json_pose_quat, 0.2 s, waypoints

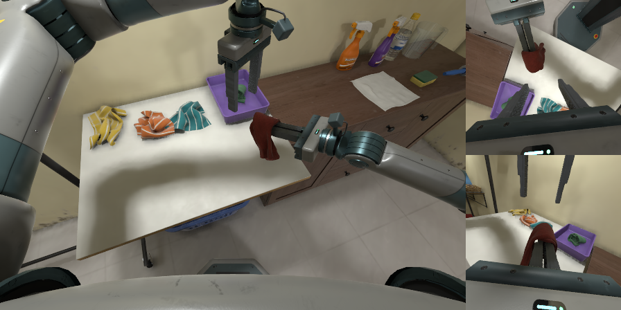R 537 -98 984, 53 79 -29, 83 -55 1, 4. L 554 -28 1082, 0 0 -100, -80 60 0, 78. Base. Head 0 56. Camera 127 -2 1446, 56 0 -83, 0 -100 0
{"right": {"position": [0.537, -0.098, 0.984], "rotation": [0.277, -0.706, -0.383, -0.527], "gripper": 0.004}, "left": {"position": [0.554, -0.028, 1.082], "rotation": [0.000, 0.445, -0.895, 0.001], "gripper": 0.078}, "base": [0.000, 0.000, 0.000], "head": [0.000, 0.977]}

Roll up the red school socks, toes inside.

{"right": {"position": [0.536, -0.099, 0.981], "rotation": [0.386, -0.784, -0.207, -0.440], "gripper": 0.000}, "left": {"position": [0.551, -0.027, 1.081], "rotation": [0.001, 0.447, -0.895, 0.002], "gripper": 0.073}, "base": [0.000, 0.000, -0.001], "head": [0.001, 0.977]}
